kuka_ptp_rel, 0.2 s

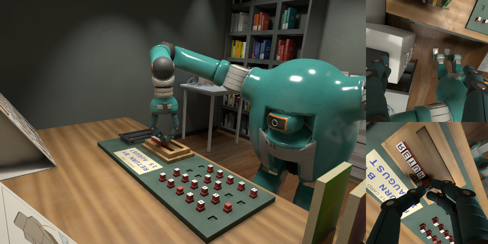R joints 124 96 -94 119 -74 83 89, 429 -313 84, -6 1 -100, -74 67 6, 2, tips 0 -10 145, 12 14 147, -12 6 145. L joints 150 97 -72 118 -46 115 -25, 329 277 322, 0 -1 -100, -1 -100 1, 126, tips 0 75 145, 12 -74 147, -12 -74 147. Torso joints 366. Base. Camera 1002 219 376, -75 -60 -29, -63 77 4

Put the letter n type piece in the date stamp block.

R: PTP_REL {A1 -0.87, A2 0.53, A3 -0.21, A4 -1.14, A5 1.14, A6 -0.50, A7 -1.37}
R: GRIP(0.0)
